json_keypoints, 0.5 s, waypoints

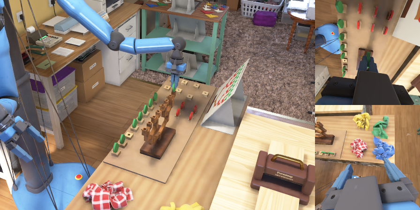R 389 -428 344, 61 16 -78, 26 -97 0, 94. L 655 330 259, 1 -11 -99, 100 0 1, 9. Base. Camera 1135 -1088 1204, -30 75 -59, 92 39 3
{"right": {"points": [316.0, -447.2, 437.7, 374.2, -372.7, 344.4, 403.6, -482.9, 344.4]}, "left": {"points": [654.4, 342.4, 378.5, 669.8, 329.6, 259.3, 640.7, 329.5, 259.1]}, "base": [0.0, 0.0, 0.000]}

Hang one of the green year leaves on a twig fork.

{"right": {"points": [316.3, -447.1, 437.7, 374.5, -372.6, 344.3, 403.9, -482.7, 344.4]}, "left": {"points": [654.6, 342.5, 379.1, 682.6, 329.6, 260.0, 628.2, 329.5, 259.6]}}
